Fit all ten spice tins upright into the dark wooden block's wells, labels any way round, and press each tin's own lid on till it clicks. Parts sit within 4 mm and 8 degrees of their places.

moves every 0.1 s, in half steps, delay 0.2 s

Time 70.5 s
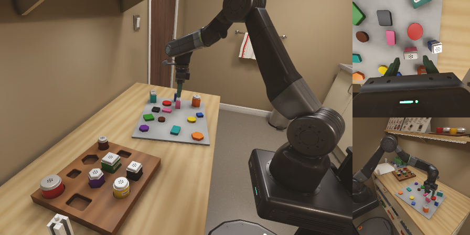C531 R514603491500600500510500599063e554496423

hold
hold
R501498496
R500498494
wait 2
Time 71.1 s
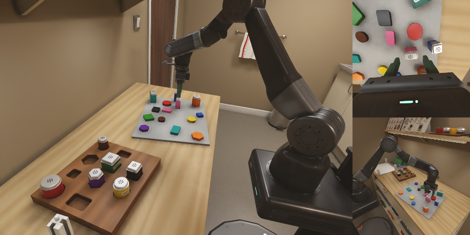C531 R514603491500600500510500599063e554496422

hold
R501512497
R501528497
R501536497
R503536497
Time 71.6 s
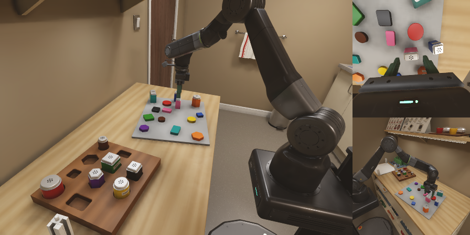C531 R514605490500600500510500599063e554496423

R503532497
R501522497
R499510498
hold
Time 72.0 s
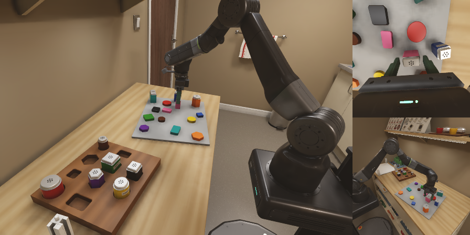C531 R514613490500600500510500599063e552500425

hold
hold
R502498499500498500471
hold
hold
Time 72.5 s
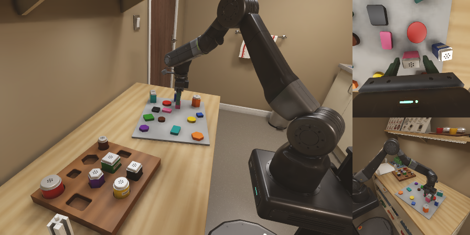C531 R514614490500600500510500599063e551500425

hold
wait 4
R501476497
R501452497
R501428497
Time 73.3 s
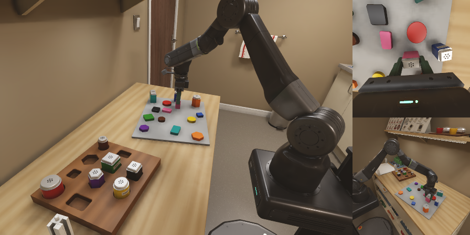C531 R514614490500600500509500600045e551501425

R501416496
R496422482500496500500
R487438464500488500500
R474456437500478500500
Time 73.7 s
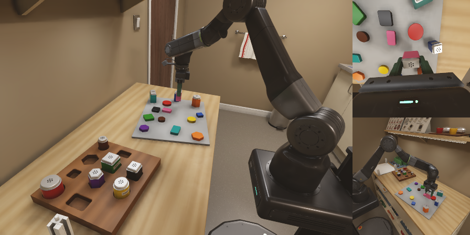C531 R513598490500600500509500600045e556492419

R462470414500472500500
R459482404500468500500
R458492402500466500500
R458498400500466500500
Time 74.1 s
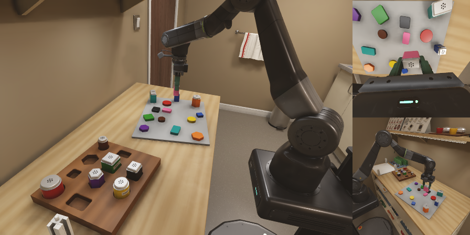C531 R508590477500600500495500600045e556487411

R456498401500466500500
R458498402498466501500
R458498402498466501500
R458500402500466500500
